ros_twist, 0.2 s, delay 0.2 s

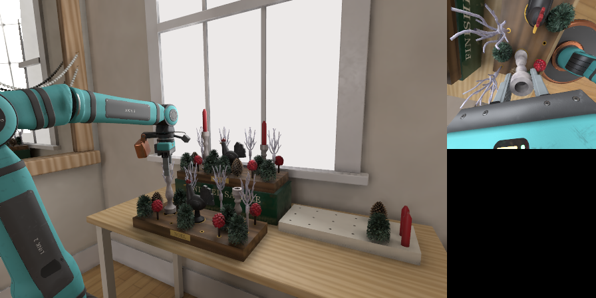R 455 67 218, 0 0 -100, -79 -61 0, 37. Camera -162 -694 445, 78 60 -15, 61 -79 -2

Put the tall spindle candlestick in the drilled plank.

twist: {linear: {x: -0.001, y: 0.001, z: -0.011}, angular: {x: 0.00, y: 0.00, z: 0.00}}
gripper: {position: 0.026}
